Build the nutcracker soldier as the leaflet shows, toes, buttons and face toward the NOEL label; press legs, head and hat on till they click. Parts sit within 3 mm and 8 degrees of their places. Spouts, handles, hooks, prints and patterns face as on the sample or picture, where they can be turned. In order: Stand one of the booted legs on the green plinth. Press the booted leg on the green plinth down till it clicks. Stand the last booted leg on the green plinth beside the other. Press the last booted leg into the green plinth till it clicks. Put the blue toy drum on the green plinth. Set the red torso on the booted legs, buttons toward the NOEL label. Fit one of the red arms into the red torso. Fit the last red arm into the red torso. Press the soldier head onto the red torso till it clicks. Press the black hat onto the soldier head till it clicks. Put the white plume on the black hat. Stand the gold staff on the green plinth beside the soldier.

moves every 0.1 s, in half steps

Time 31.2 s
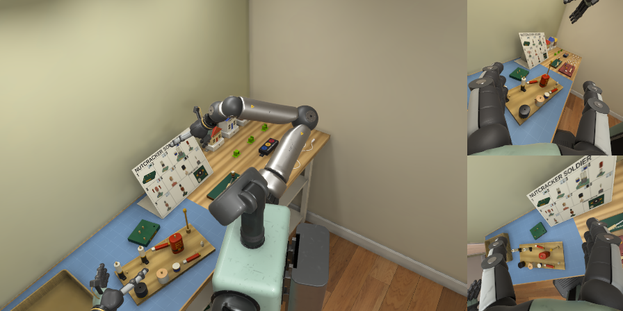C539 R443727548440576525572537559126t500425645i523574647m500574647r477574647e556695535 L397764423517515597597482485126t500576645i523426647m500426647r477426647e436785307

R502498499 L502498499
R502494499 L502496499
R503486497e498488501 L502486499e500488500
R503474497e498474501 L503474497e500474500
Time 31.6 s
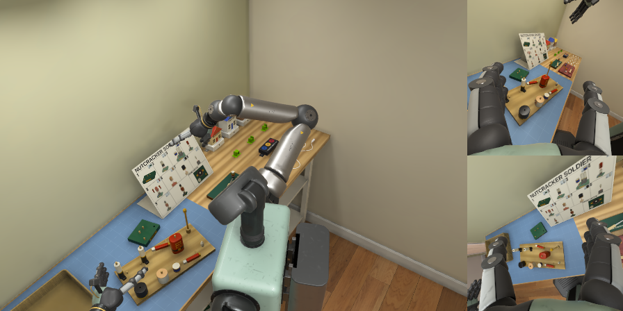C539 R442725548440576525572537559126t500425645i523574647m500574647r477574647e556694534 L397762424517515597597482485126t500576645i523426647m500426647r477426647e435784307

R504462498e498462501 L503462497e500462500
R504454498e498456501 L504454498e498458501
R502444499e497450497 L502444499e494454502
R501448497e497454499 L501450497e496456502
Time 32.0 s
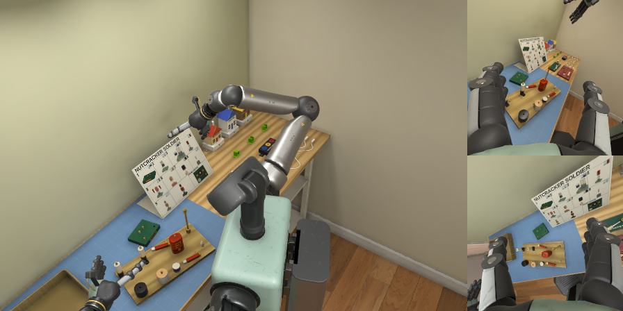C539 R443714548440576525571537559126t500425645i523574647m500574647r477574647e556684534 L397752424517515597597482485126t500576645i523426647m500426647r477426647e435775307

R501456497e498458501 L501456497e498458501
R503460497e498460501 L504460498e500460500
R504462498e498460501 L504462498e501462502
R504460498e498460501 L504460498e501460502
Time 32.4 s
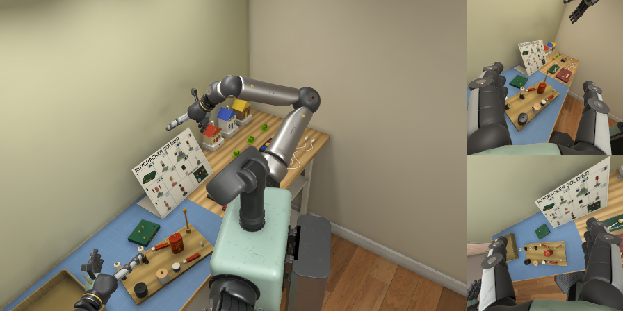C539 R443706548440576525572537559126t500425645i523574647m500574647r477574647e556675534 L397743423517516597597482485126t500576645i523426647m500426647r477426647e435766307

R504458498e498458501 L501458497e498458501
R501458497e498458501 L501458497e500458500
R501456497e498458501 L501458497e498458501
R503458497e498458501 L502458499e498460501
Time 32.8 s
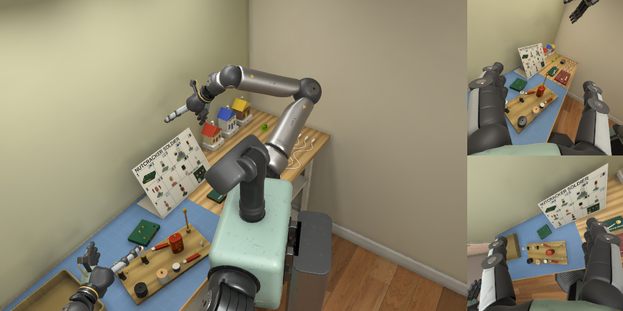C539 R442697548440576525571537559126t500425645i523574647m500574647r477574647e556666534 L397734423517515597597482485126t500576645i523426647m500426647r477426647e435757307

R504460498e498460501 L502460499e501460502
R504458498e498458501 L504458498e501460502
R502456499e498458501 L504456498e500458500
R501458497e498460501 L504460498e500460500
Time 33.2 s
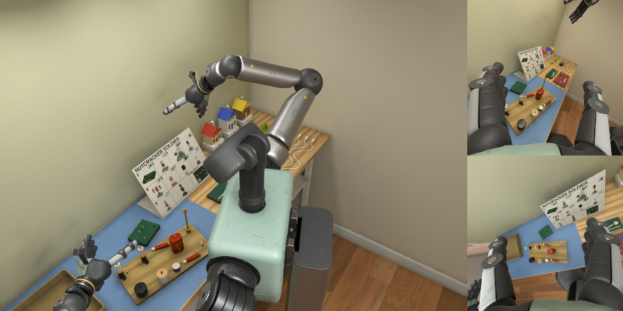C539 R443689548440576525572537559126t500425645i523574647m500574647r477574647e556658534 L397726424517515597597482485126t500576645i523426647m500426647r477426647e435748307

R503464497e499462503 L501464497e500462500
R503474497e500470504 L501474497e504466500
R504486498e500484504 L503486497e504480500
R502494499
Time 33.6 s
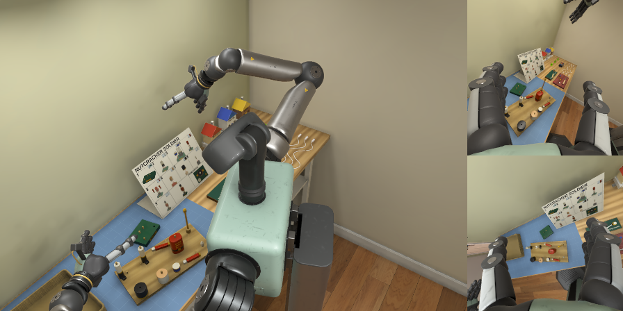C539 R443684548440576525572537559126t500425645i523574647m500574647r477574647e556651535 L397721423517515597597482485126t500576645i523426647m500426647r477426647e436741307

L502498499
hold
hold
hold
B500497499
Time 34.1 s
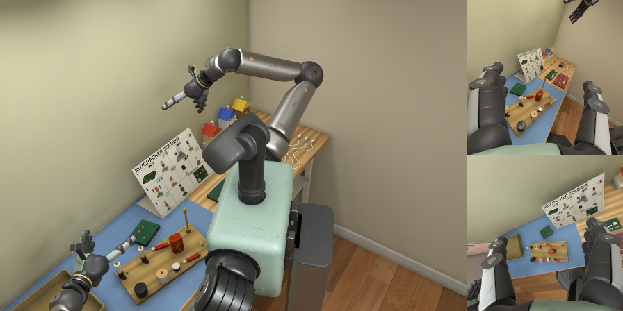C539 R442684548440576525572537559126t500425645i523574647m500574647r477574647e556651535 L397721424517515597597482485126t500576645i523426647m500426647r477426647e436742307

B499491496
B498484491
B497476487
B496468483
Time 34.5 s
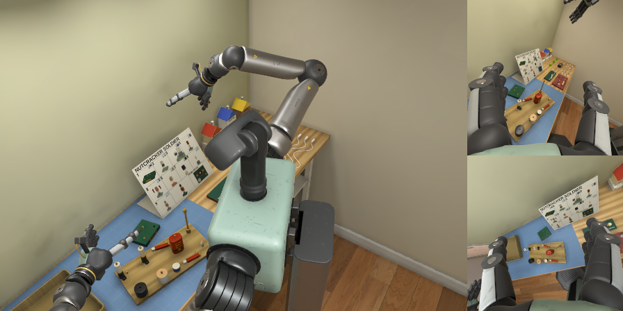C539 R447683554441576527573536558126t500425645i523574647m500574647r477574647e561651540 L399721431520515597597482483126t500576645i523426647m500426647r477426647e435742315

B494461480
B493454476
B493449474
B493445471
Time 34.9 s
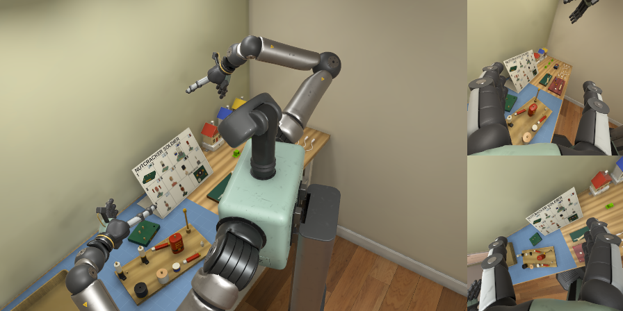C539 R465683578443576530577537552126t500425645i523574647m500574647r477574647e577651554 L409721458526515595595482476126t500576645i523426647m500426647r477426647e436742339

B492441469
B491438467
B490435466
B490435466
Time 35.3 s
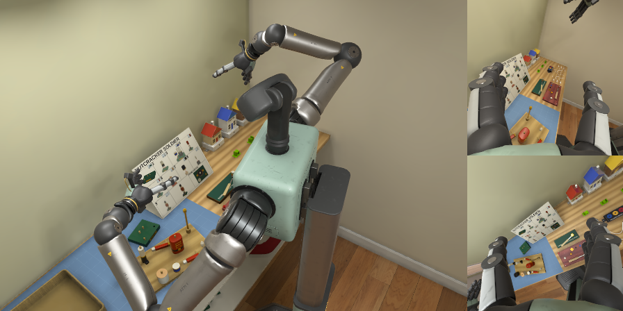C539 R491684607446576536582537545126t500425645i523574647m500574647r477574647e601651573 L423721494536515592593482467126t500576645i523426647m500426647r477426647e439742372

B490435466
B490436466
B491437467
B491440468
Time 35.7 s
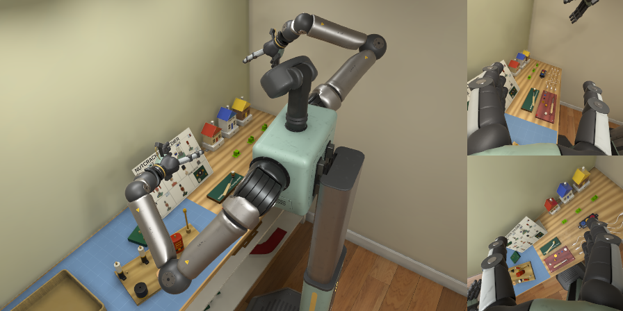C539 R524684636450576541586537536126t500425645i523574647m500574647r477574647e628651589 L444721530545516588589482458126t500576645i523426647m500426647r477426647e447742407

B492443470
B493448472
B494453475
B494459478
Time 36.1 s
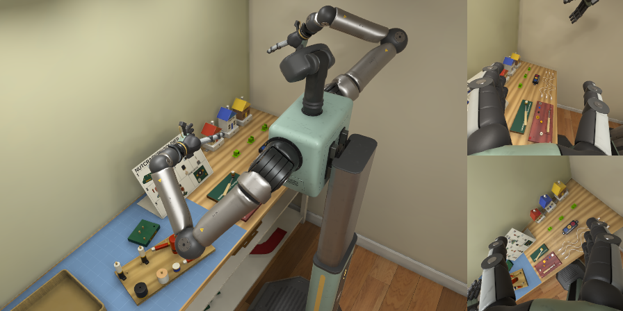C539 R551684656454576545588537528126t500425645i523574647m500574647r477574647e651651601 L463721557552516584585482450126t500576645i523426647m500426647r477426647e455742434

B495465482
B496472486
B498480490
B499488493
